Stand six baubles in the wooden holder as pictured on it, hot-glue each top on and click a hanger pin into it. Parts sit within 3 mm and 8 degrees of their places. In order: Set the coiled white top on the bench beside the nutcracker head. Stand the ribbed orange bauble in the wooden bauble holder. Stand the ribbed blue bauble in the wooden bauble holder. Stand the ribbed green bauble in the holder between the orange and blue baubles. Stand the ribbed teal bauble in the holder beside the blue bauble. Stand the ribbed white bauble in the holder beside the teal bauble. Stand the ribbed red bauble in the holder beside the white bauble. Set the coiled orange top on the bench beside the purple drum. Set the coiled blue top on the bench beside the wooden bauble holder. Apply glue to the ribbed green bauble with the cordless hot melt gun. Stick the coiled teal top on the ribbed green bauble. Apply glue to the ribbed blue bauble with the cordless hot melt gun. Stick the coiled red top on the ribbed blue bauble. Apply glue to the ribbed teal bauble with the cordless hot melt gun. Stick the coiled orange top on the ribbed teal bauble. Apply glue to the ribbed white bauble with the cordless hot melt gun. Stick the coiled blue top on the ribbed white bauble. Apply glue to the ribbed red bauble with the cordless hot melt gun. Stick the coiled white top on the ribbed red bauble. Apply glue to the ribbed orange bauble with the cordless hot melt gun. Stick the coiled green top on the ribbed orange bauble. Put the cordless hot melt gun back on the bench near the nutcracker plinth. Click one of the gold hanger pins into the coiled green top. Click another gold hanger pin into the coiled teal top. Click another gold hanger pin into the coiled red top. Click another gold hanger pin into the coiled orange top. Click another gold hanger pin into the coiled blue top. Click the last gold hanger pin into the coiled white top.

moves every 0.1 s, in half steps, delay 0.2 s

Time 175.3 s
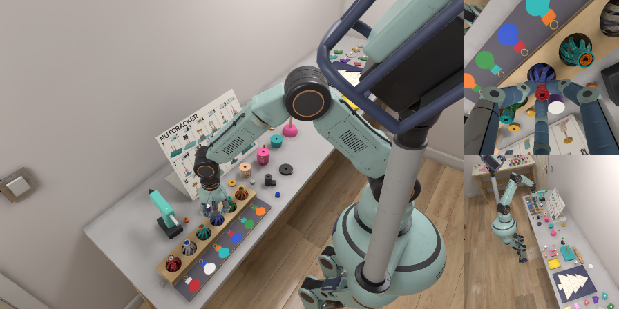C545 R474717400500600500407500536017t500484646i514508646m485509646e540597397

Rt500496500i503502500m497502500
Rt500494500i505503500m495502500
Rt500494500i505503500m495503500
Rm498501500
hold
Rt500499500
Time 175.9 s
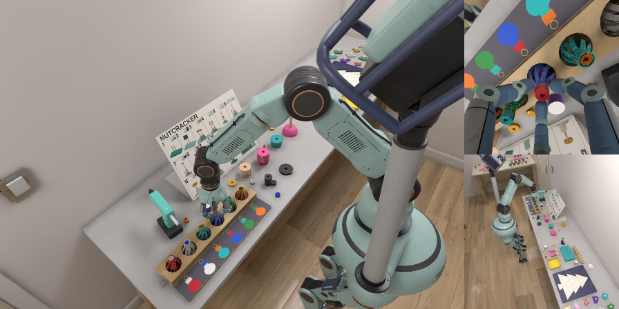C545 R474717400500600500407500536029t500478647i519511646m480511646e540597397

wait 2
R500470500497502504500t500488500i510506500m490506500
R500442500493502508500t500476500i521512500m479512500
R499428503483500520500t500473500i523513500m476514500
R492430506473498532500t500482500i517510500
R481432512470500538500
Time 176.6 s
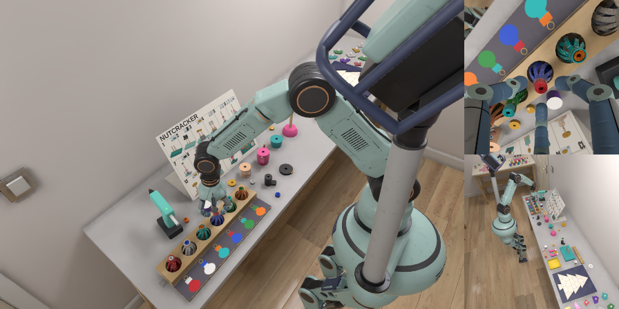C545 R473711400497600498407498536051t500465647i528517647m472516647e543594397

R469436514467500541500
R455450516467500541500
R441464521469500540500
R432480521469500540500
R430492522467498541500
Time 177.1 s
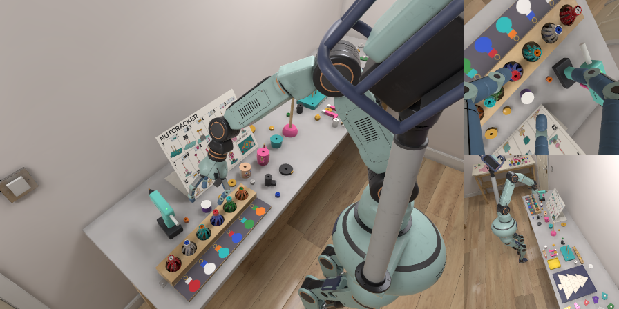C545 R466693402464589471411477539088t500448647i545526647m455526646e556585403

R429506523465498542500
R430522522465500542500
R438542518465500542500
R451558514468500543500
R469566509469500540500
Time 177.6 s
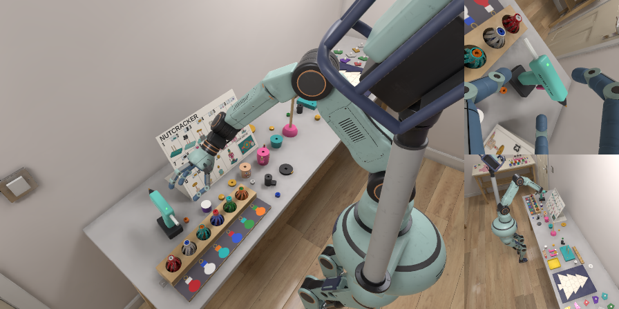C545 R447691407437558448422460548089t500448647i545526647m455526646e546596414

R482566505471500535500
R492556502479502529500
R498540501486502521500
R502522499492500511500
hold
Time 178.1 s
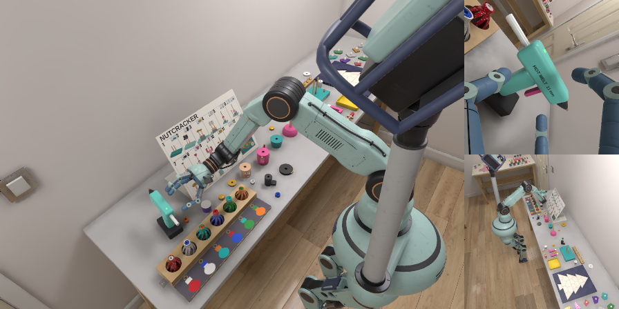C545 R438706409424520438437451560089t500448647i545526647m455526646e531622426

hold
hold
R478500480
R457500464
R453500461
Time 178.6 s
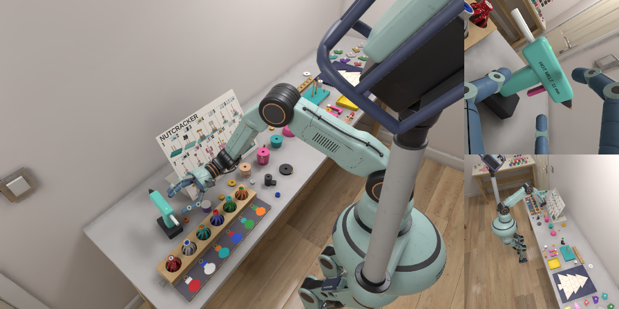C545 R439708409423514437440450562089t500448647i545526647m455526646e529626427

R464498469
R483498484
R495500496
hold
hold
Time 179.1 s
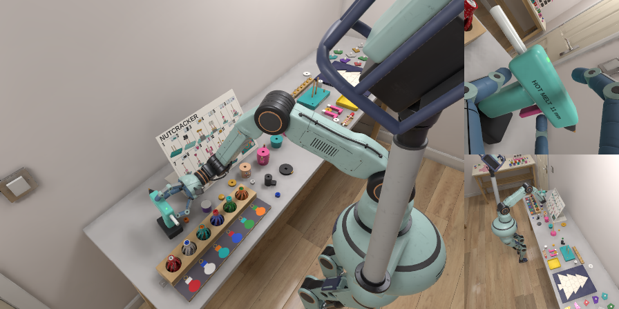C545 R429708401423514437440450562089t500448647i545526647m455526646e525629422

Rt500505500i496498500m505497500
hold
Rt500505500i496498500
Rt500505500i496497500m504498500
Rt500505500i496497500m504498500
Rt500505500i496497500m504498500
Rt500505500i495497500m504498500
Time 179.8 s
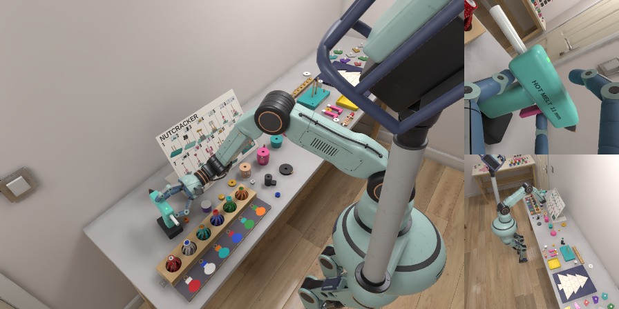C545 R429708401423514437440450562078t500453647i541524647m459523646e525629422

Rt500505500i495498500m504498500
Rt500506500i495497500m501500500
Rt500501500i495497500m499500500
Ri495497500
Ri495497499
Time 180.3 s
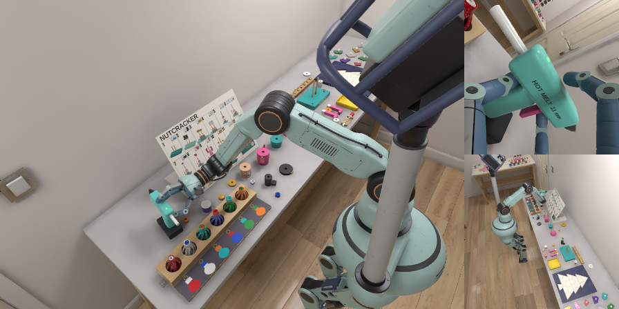C545 R429708401423514437440450562066t500460647i535520647m463522647e525629422

Rt500504499i498499499m503498500
Rt500508498i494496498m508496499
Rt500511498i490494497m511494498
Rt500509498
Rm509494498
hold
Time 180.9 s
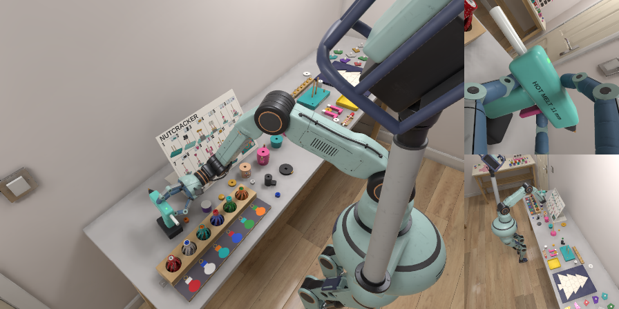C545 R429708401423514437440450562060t500463647i531518647m465521646e525629422

hold
R500474500496500497500
R501446497492500493500
R506424495481500485500t500507498i495495498m508496498
R516422492470500477500
R529428485463500472500i496495498
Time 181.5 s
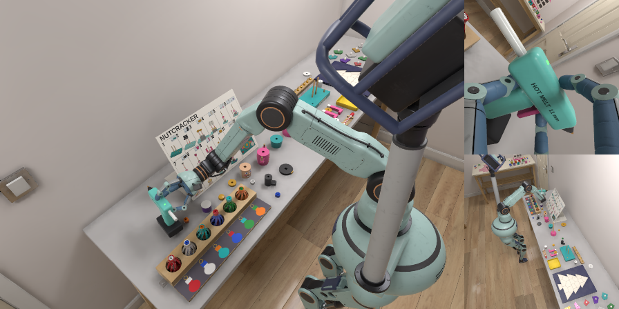C545 R430701401424515437438455564058t500463646i528517646m464520646e527625421

R542438476460500471500t500507499
R556454469460500471500m507496499
R565470465462500470500
R569484463462498470500
R569494460462498470500
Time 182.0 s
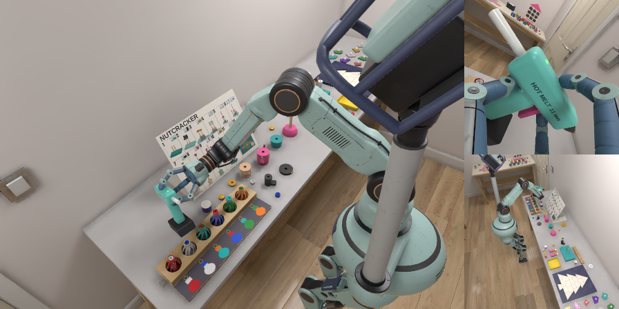C545 R441685395427512433432498573059t500463647i529517646m465521646e535609418

R571502459460498471500
R571504459460500471500
R570508462462500470500
R567514464462498470500m505494498
R551528472464498473500
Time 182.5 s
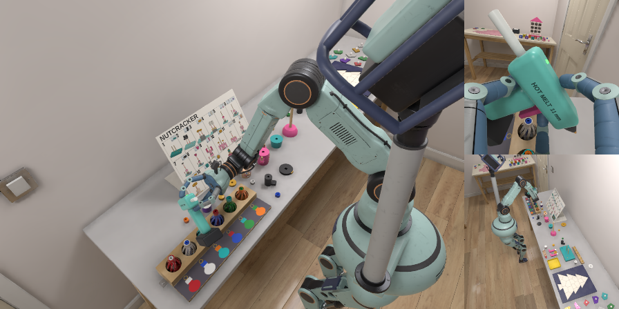C545 R460684384430508429438541567059t500463647i530517646m466522646e541602416

R529538483471498479500
R512540492484498486500
R504536498
R502522499
hold
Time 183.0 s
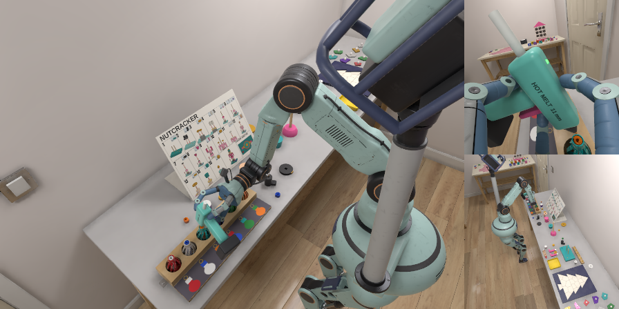C545 R469693379431504427448567553058t500463647i530517646m466521646e538606417

Rm504493499
R500500500497500499500
hold
hold
Rt500508498i491493498m507491499
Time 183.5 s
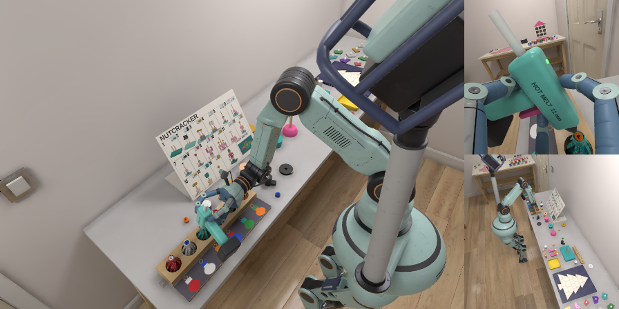C545 R470695379432504427448567553058t500464647i530517646m466521646e536608418

Rt500514496i483489494m515486496
Rt500519493i477485490m521483492
Rt500519493m520485492
Ri478484490m518488493
Ri478483489m516490494
Rt500515496i482484492m513492496
